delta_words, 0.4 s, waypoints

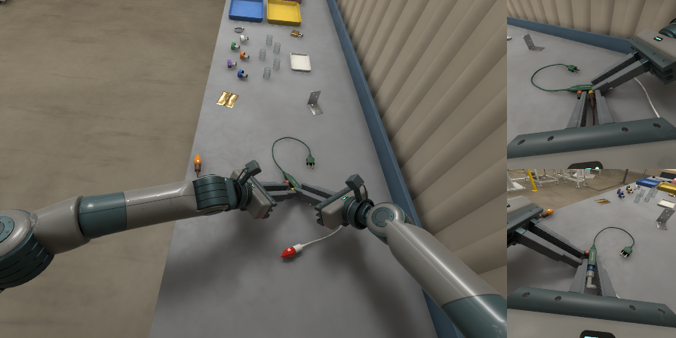R 187 602 382, -47 60 65, 83 5 55, 19. L 145 601 376, 75 52 40, 54 -14 -83, 19. Camera 626, 7 80 59, 100 -8 0

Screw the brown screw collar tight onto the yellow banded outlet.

R right 0 tipaway 0 close 19 L right 0 tipaway 7 cw 1 tipleft 5 close 7
